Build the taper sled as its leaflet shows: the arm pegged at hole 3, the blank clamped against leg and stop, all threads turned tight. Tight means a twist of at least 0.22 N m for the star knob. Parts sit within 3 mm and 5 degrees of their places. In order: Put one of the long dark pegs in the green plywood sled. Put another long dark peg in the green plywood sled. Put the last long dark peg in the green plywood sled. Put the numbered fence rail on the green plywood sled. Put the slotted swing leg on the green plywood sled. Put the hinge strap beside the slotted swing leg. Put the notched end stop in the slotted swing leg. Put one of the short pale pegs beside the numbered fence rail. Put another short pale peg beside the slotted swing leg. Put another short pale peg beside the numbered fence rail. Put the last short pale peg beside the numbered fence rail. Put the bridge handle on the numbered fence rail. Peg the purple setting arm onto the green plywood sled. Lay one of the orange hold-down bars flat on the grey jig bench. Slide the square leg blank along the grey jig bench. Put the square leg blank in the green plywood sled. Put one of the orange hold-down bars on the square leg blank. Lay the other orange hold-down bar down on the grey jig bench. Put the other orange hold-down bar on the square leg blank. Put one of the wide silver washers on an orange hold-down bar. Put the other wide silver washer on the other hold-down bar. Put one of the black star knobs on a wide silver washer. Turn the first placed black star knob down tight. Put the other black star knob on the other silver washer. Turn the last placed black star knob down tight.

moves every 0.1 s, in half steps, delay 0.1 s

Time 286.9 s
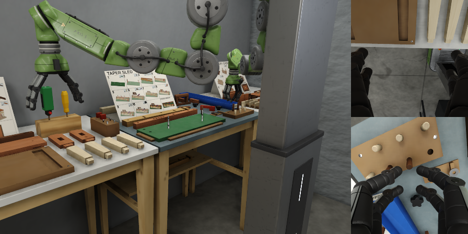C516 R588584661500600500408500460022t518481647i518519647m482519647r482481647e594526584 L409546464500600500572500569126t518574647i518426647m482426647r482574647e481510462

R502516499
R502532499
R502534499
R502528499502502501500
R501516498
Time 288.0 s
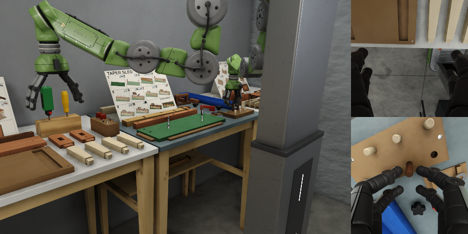C516 R589591661500600500408500461019t518483647i518518647m482518647r482482647e594529583 L409546464500600500572500569126t518574647i518426647m482426647r482574647e481510462

Rt500505500i500495500m500494500r500505500
Rt500505500i500495500m500494500r500505500
Rt500505500i500495500m500494500r500505500
Rt500500499i500499500m500494500r500505500
Rm500494500r500505500
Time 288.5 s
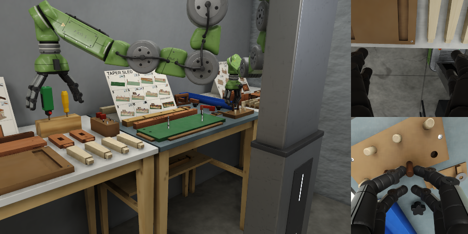C516 R589591661500600500408500461009t518489647i518513648m482510647r482489647e594529583 L409546464500600500572500569126t518574647i518426647m482426647r482574647e481510462

Rt500500499r500505500
Rt500508498i500490496m500493496r500507497
Rt500513495i500482492m500486491r500514492
Rt500517493i500476489m500480488r500520488
hold
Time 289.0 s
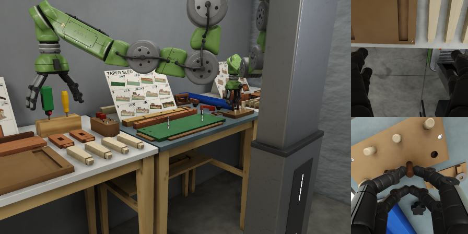C516 R589591661500600500408500461007t518490646i518512647m482505646r482494646e594529583 L409546464500600500572500569126t518574647i518426647m482426647r482574647e481510462

Ri500477489
hold
hold
R502480499
R502462499
R501452498
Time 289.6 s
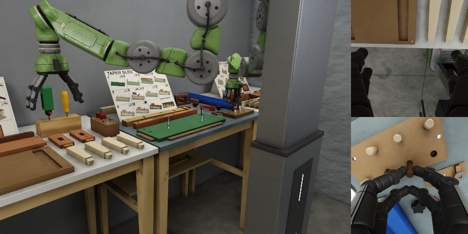C516 R589589661500600501408500461006t518490646i518512647m482505646r482494646e594528583 L409546464500600500572500569126t518574647i518426647m482426647r482574647e481510462

R496450493
R472460475499494502500
R447476454498490499500
R431486437498490499500
R422488430500488500500
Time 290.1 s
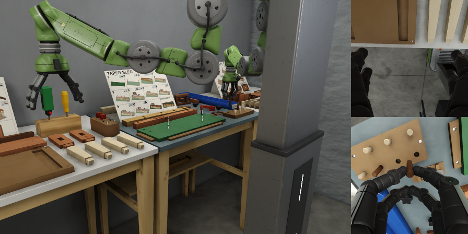C516 R583579656500600501410500457006t518490646i518512647m482505646r482494646e592527579 L409546464500600500572500569126t518574647i518426647m482426647r482574647e481510462

R419490427498486499500
R418490429498486501500
R418490429498488501500
R420490430498488501500
R420490430498486501500
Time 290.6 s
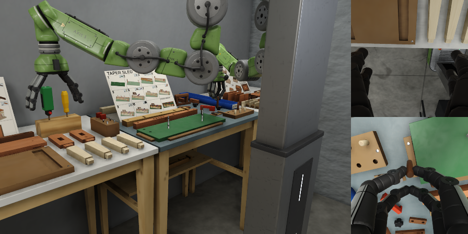C516 R560576637500600501415501447006t518490646i518512647m482505646r482494646e585530565 L409546464500600500572500569126t518574647i518426647m482426647r482574647e481510462

R418488429498486499500
R418488429498488499500
R418490429498488501500
R421490428498486501500
R422488430499486502500
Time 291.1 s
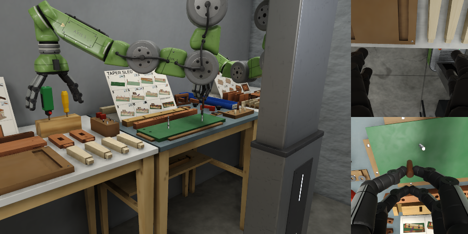C516 R535573616501600500423501436006t518490646i518512647m482505646r482494646e579531556 L409546464500600500572500569126t518574647i518426647m482426647r482574647e481510462

R422488430499488502500
R422490430498488501500
R420490430498486501500
R422488432499486502500
R422488430499488502500
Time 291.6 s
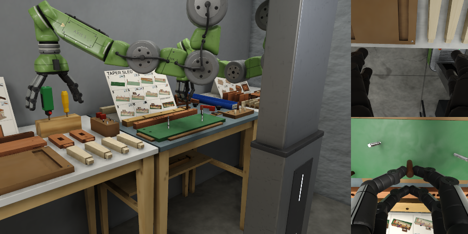C516 R513570596501600500432501427006t518490646i518512647m482505646r482494646e572530551 L409546464500600500572500569126t518574647i518426647m482426647r482574647e481510462

R422488430499488502500
R422488432499486502500
R422486432499486502500
R422486430498488501500
R424488433498488501500
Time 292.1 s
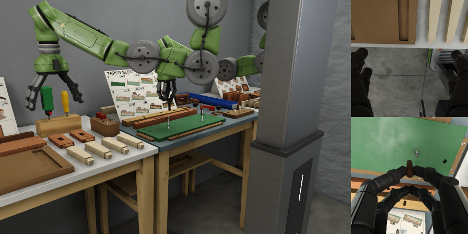C516 R490567577501600501441501419006t518490646i518512647m482505646r482494646e559527547 L409546464500600500572500569126t518574647i518426647m482426647r482574647e481510462

R425498435499488502500
R430510439499488502500
R447530452499490504500
R465550469499494504500
R483562485
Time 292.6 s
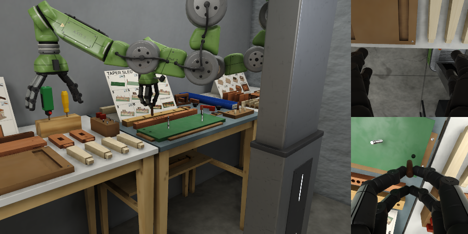C516 R472571561501600500450500413006t518490646i518512647m482505646r482494646e545526543 L409546464500600500572500569126t518574647i518426647m482426647r482574647e482510462

R495564495
R502556501
R503542503501500502500
R503522503
R504506501
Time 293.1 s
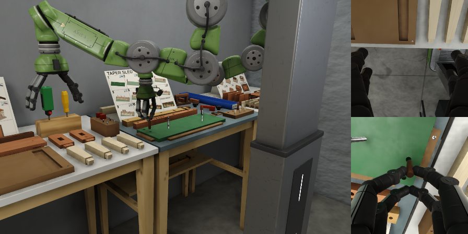C516 R470586560501600500451500413006t518490646i518512647m482505646r482494646e544532542 L409546464500600500572500569126t518574647i518426647m482426647r482574647e482510462

hold
hold
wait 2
R504498501
R506498502
hold
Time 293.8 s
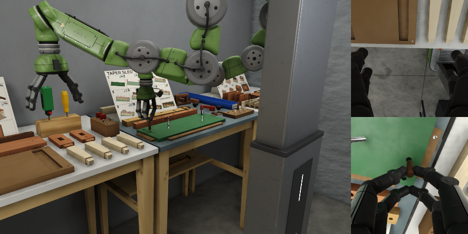C516 R470586560500600500451500413006t518490646i518512647m482505646r482494646e545532542 L409546464500600500572500569126t518574647i518426647m482426647r482574647e482510462

hold
hold
R502502501
R504506499
R504508499
R504510499
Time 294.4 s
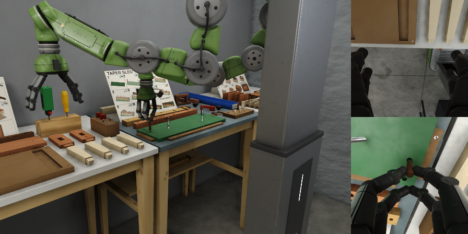C516 R470587560500600500451500413006t518490646i518512647m482505646r482494646e545533542 L409546464500600500572500569126t518574647i518426647m482426647r482574647e481510462

R502510499
R502510501
R504508501
R504510499
R504510499
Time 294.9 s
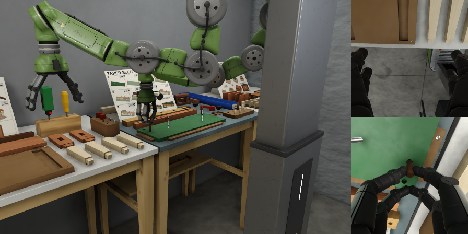C516 R470590560500600500451500413006t518490646i518512647m482505646r482494646e545534542 L409546464500600500572500569126t518574647i518426647m482426647r482574647e481510462

R502510501
R502508501
R504506499
hold
hold
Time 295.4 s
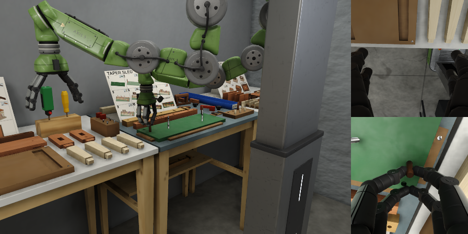C516 R470592560500600500451500413006t518490646i518512647m482505646r482494646e545534542 L409546464500600500572500569126t518574647i518426647m482426647r482574647e481510462

hold
R504502501t500509496i500486494m500488494r500511494
R504500501t500502499i500497499m500498499r500502499
Rt500499500i500501500m500501500r500499500
Rt500499500i500501500m500502500r500499500
Rt500498500i500502500m500502500r500499500
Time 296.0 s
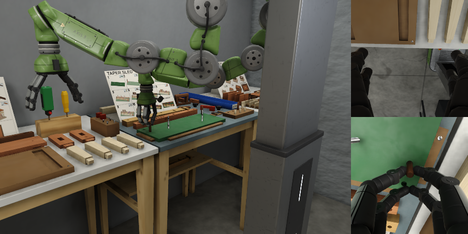C516 R470592560500600500451500413008t518489647i518513647m482506646r482493646e545534542 L409546464500600500572500569126t518574647i518426647m482426647r482574647e481510462

R502496499t500497500i500502500m500502500r500498500
R502480499t500493500i500507500m500510500r500491500
R504464501i500505499m500511500r500490500
R512452508
R524446517500502500500r500496501
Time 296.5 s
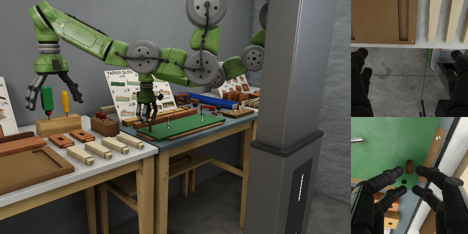C516 R470589560500600500451500413020t518482647i518519647m482514646r482486646e545534542 L409546464500600500572500569126t518574647i518426647m482426647r482574647e481510462

R545462538498508499500m500502501
R567480556498510499500
R583494567501512498500i500499500
R584498570501512498500
R584500572501512498500
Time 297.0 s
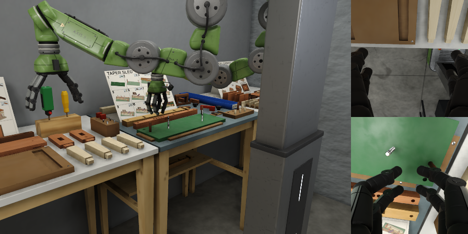C516 R484580571499600500445499417023t518481647i518520646m482519647r482481647e555535545 L409546464501600500572500569126t518574647i518426647m482426647r482574647e481510462

R584500572501512498500
R584500570501514498500
R584500570501514498500
R584500570501512498500
R584500572501512498500
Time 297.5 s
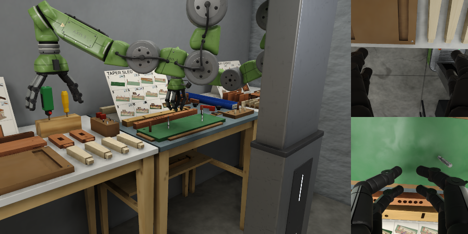C516 R506580591499600500435499424022t518481647i518519646m482519647r482481647e568538549 L409546464500600500572500569126t518574647i518426647m482426647r482574647e481510462

R584500570500512500500
R584502570500512500500
R584500570501512498500
R582500569501514498500
R582500569501514498500
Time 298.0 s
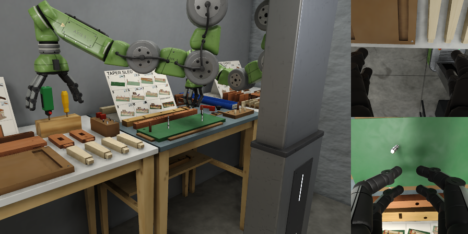C516 R528580610499600499427499432022t518481647i518519646m482519647r482481647e577538554 L409546464500600500572500569126t518574647i518426647m482426647r482574647e481510462

R582500569502512499500
R583500567502512499500
R584500570501512498500e517488536
R582498569501512498500e516484540
R582498569502512499500e517488542
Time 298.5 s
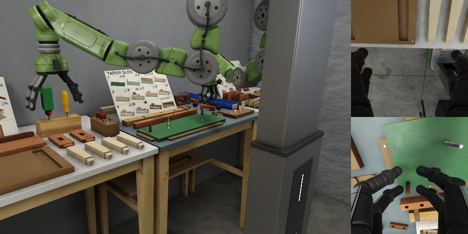C516 R551581629499600499419499441022t518481647i518519646m482519647r482481647e583537562 L409546464500600500572500569126t518574647i518426647m482426647r482574647e481510462

R583500567502512501500e518488545
R583498567502512501500e520484547
R580498569502514499500
R580500569501514498500
R582498569502512501500
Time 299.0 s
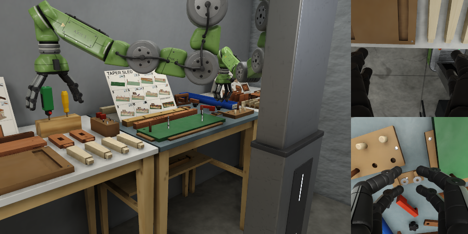C516 R573581648499600499413499451022t518481647i518519646m482519647r482481647e588532574 L409546464500600500572500569126t518574647i518426647m482426647r482574647e481510462

R583498567502512499500
R580498564502512499500
R570500559502510501500
R549510541502508501500
R527516522
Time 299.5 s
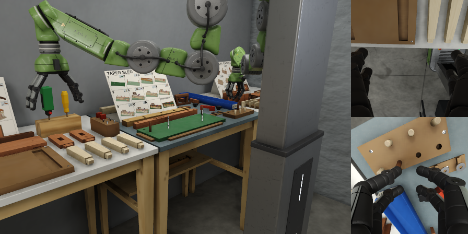C516 R593581665499600499408499461022t518481647i518519646m482519647r482481647e596525590 L409546464500600500572500569126t518574647i518426647m482426647r482574647e481510462

R510512507502502499500
hold
hold
hold
hold
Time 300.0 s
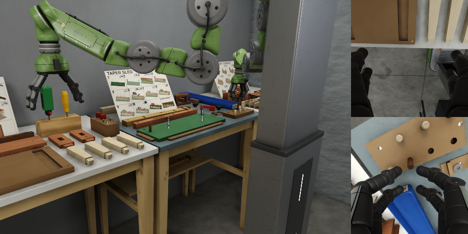C516 R598584670499600499407499464022t518481647i518519646m482519647r482481647e598524593 L409546464500600500572500569126t518574647i518426647m482426647r482574647e481510462

hold
R501500498
R499500498
R499498496
hold
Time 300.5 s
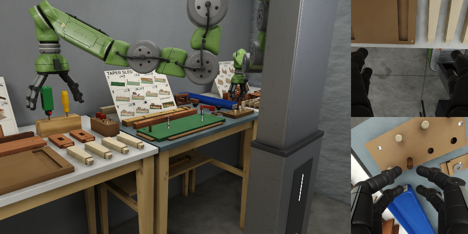C516 R598584670500600500407500464022t518481647i518519646m482519647r482481647e598524592 L409546464500600500572500569126t518574647i518426647m482426647r482574647e481510462

hold
hold
R501516498
R501532498
R501534498
R501526498
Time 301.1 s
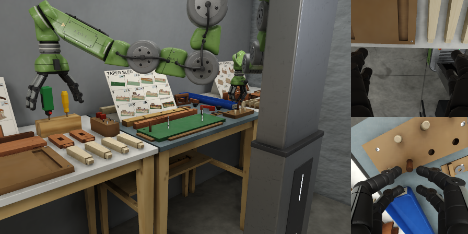C516 R598588669500600500407500463022t518481647i518519646m482519647r482481647e598525592 L409546464500600500572500569126t518574647i518426647m482426647r482574647e481510462

R501514496
hold
hold
R501498498
hold
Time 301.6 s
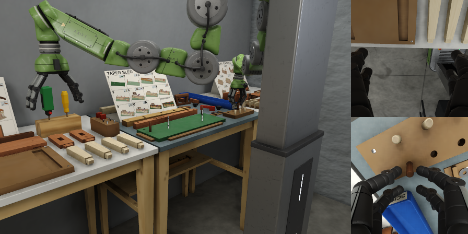C516 R598591669500600500407500464022t518481647i518519646m482519647r482481647e598526592 L409546464500600500572500569126t518574647i518426647m482426647r482574647e481510462

Rt500505500i500496501m500494500r500506500
hold
Rt500505500i500495500m500494500r500506500
Rt500505500i500494500m500494500r500506500
Rt500505500i500494500m500494500r500506500
Rt500505500i500494500m500494500r500506500
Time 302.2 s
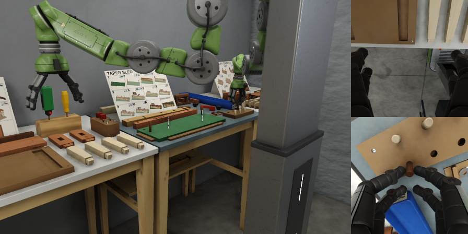C516 R598591669500600500407500463011t518487647i518514647m482512647r482488647e598526592 L409546464500600500572500569126t518574647i518426647m482426647r482574647e481510462

Rt500500499i500499499m500494499r500506499
Rt500506497i500490495m500493496r500507496
Rt500512494i500482491m500486492r500514492
Rt500517492i500476488m500480488r500520488
Rm500481490r500519490
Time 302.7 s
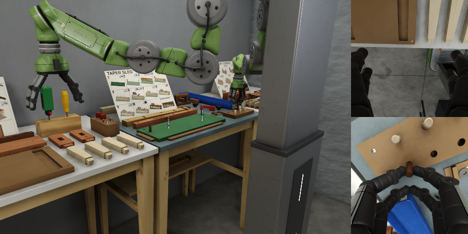C516 R598591669500600500407500463008t518488647i518512647m482506646r482494646e598526592 L409546464500600500572500569126t518574647i518426647m482426647r482574647e481510462

Ri500478489r500518490
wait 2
R501480498
R501462498
R501450498
R497448495
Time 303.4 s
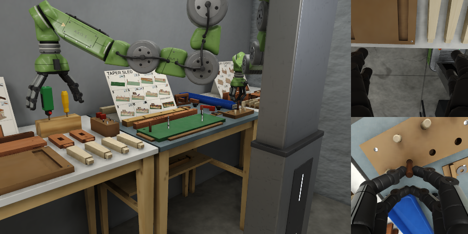C516 R598587670500600500407500464006t518489646i518511646m482505645r482495645e598525592 L409546464500600500572500569126t518574647i518426647m482426647r482574647e481510462

R477462479500496500500
R451480461500492500500
R428492444498490499500
R417498435498488499500
R411502431500488500500
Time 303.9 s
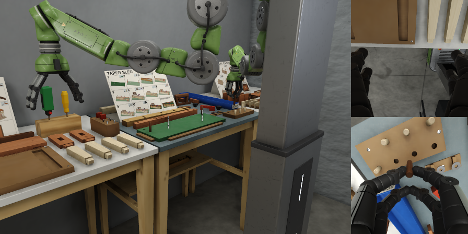C516 R591579664500600501408500460006t518489646i518511646m482505645r482495645e594527586 L409546464500600500572500569126t518574647i518426647m482426647r482574647e481510462

R409502431500488500500
R411502433498488501500
R411504433498488501500
R411504431498486499500
R411504431498486499500
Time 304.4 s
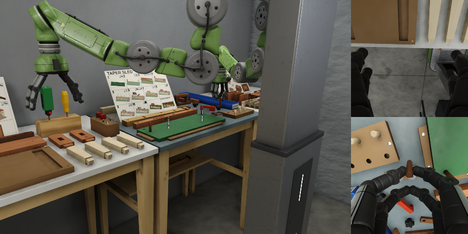C516 R564580644500600501414501449006t518489646i518511646m482505645r482495645e585534571 L409546464500600500572500569126t518574647i518426647m482426647r482574647e481510462

R411502433498488501500
R411502433499488502500e473502470
R413502432499488502500
R413502432498488501500
R415502434498486501500
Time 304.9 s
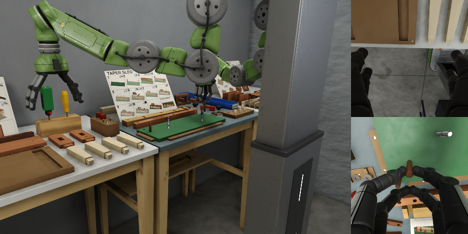C516 R541580628500600501420501440006t518490646i518511646m482505645r482495645e578536561 L409546464500600500572500569126t518574647i518426647m482426647r482574647e481510462

R415502434499486502500
R413502434499488502500
R413502434499488502500
R415502434499488502500
R415500434499488502500
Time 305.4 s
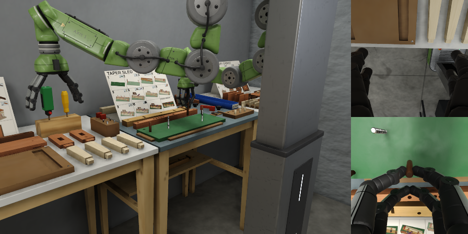C516 R516581609500600501428501431006t518489646i518511646m482505645r482495645e569537556 L409546464500600500572500569126t518574647i518426647m482426647r482574647e481510462

R413500434499488502500
R413502434499488502500
R415502434499486502500
R415500434499486502500
R415500434499488502500
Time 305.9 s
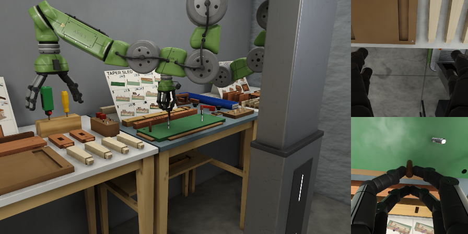C516 R489582589501600501438501422006t518490646i518511646m482505645r482495645e556535552 L409546464500600500572500569126t518574647i518426647m482426647r482574647e481510462

R417500435499488502500
R418500437499488502500
R423500443499490504500
R445510459499492504500
R473518478
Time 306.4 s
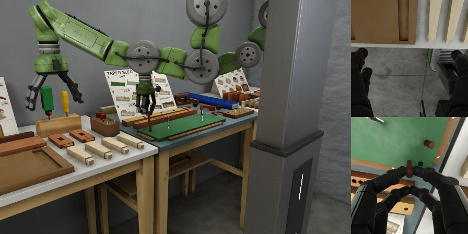C516 R466583571501600500447501415006t518490646i518511646m482505645r482495645e539527548 L409546464500600500572500569126t518574647i518426647m482426647r482574647e482510462

R491514493499498502500
hold
hold
hold
R504498499
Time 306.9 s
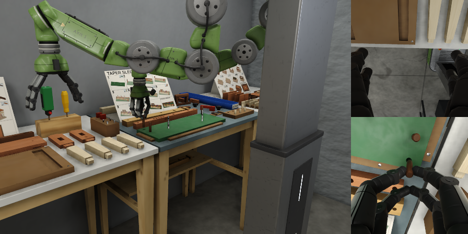C516 R461586569500600500449500414006t518490646i518511646m482505645r482495645e536525547 L409546464500600500572500569126t518574647i518426647m482426647r482574647e482510462

hold
R504500501
R504504501
R504508501
R504510501
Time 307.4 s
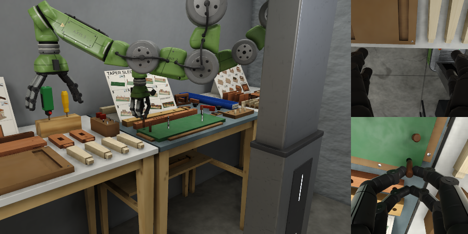C516 R461586569500600500449500414006t518490646i518511646m482505645r482495645e536526547 L409546464500600500572500569126t518574647i518426647m482426647r482574647e482510462

R504510501
R502510499
R502510499
R504510499
R504508499
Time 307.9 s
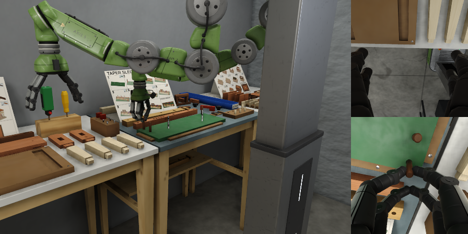C516 R461590569500600500449500414006t518490646i518511646m482505645r482495645e536526547 L409546464500600500572500569126t518574647i518426647m482426647r482574647e482510462

R504508499
R504510501499500502500
hold
R504502499
hold
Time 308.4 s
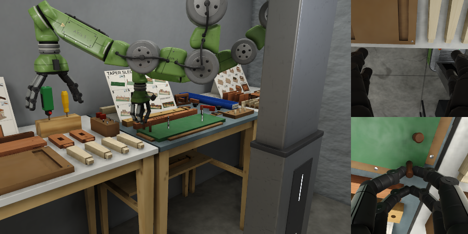C516 R461592569500600500449500414006t518490646i518511646m482505645r482495645e536527547 L409546464500600500572500569126t518574647i518426647m482426647r482574647e482510462

hold
Rt500511495i500485494m500487494r500513494
Rt500503499i500495499m500496499r500504499
R504500499t500499500i500501500m500501500r500499500
Rt500499500i500501500r500499500
Rt500498499i500502499m500502499r500498499
Ri500502499m500502499r500498499
